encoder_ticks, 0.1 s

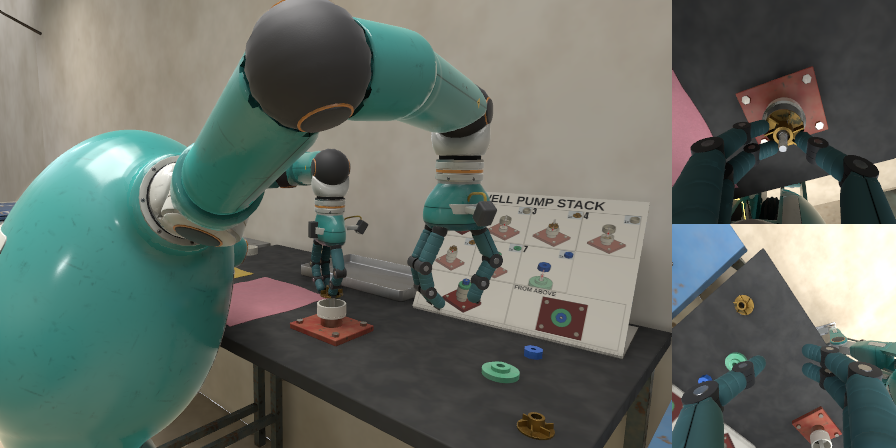R joints 80 122 -55 124 114 -85 -135, 330 -422 171, 1 0 -100, -95 30 -1, 39, tips 0 -29 145, 12 27 146, -12 27 146. L joints 109 25 -70 107 -87 93 9, 338 -78 90, 0 1 -100, -12 -99 -1, 22, tips 0 21 144, 12 -24 147, -12 -13 144. Torso joints 437. Base. Camera -121 -859 356, 51 84 -15, 86 -52 1
2964,3431,1419,3464,3344,1084,514,39,0,-29,145,12,27,146,-12,27,146,3289,2330,1246,3263,1057,3107,2145,22,0,21,144,12,-24,147,-12,-13,144,437,0,0,2048

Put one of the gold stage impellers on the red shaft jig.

2964,3431,1419,3464,3344,1084,514,40,0,-29,145,12,28,146,-12,28,146,3274,2328,1231,3267,1036,3095,2146,7,0,12,140,12,-11,143,-12,-12,143,437,0,0,2048
